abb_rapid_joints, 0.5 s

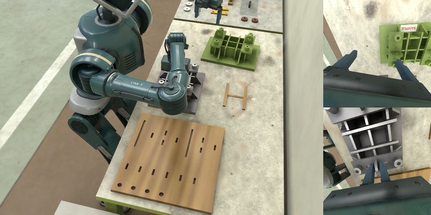R joints 96 16 -86 120 -83 92 14, 298 0 958, 1 1 -100, 100 0 1, 16. L joints 0 115 1 108 -66 84 -94, 359 440 1019, -1 1 -100, 93 -36 -1, 110. Torso joints 345. Base. Camera 500 -1037 1875, -17 68 -71, 97 25 0
T_ROB_R: MoveAbsJ [95.9,16.4,-86.1,120.3,-82.7,91.5,14.0], vmax, fine, tool0;
T_ROB_R: g_MoveTo 15.8;
T_ROB_L: MoveAbsJ [0.1,115.2,1.3,108.3,-65.8,84.0,-94.0], vmax, fine, tool0;
T_ROB_L: g_MoveTo 110.0;
Set_torso [345.3];
Set_base [0.0,0.0,0.0];

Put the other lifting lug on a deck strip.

T_ROB_R: MoveAbsJ [102.5,15.6,-78.5,116.4,-72.8,97.5,13.0], vmax, fine, tool0;
T_ROB_R: g_MoveTo 25.8;
Set_base [-0.1,0.0,0.0];
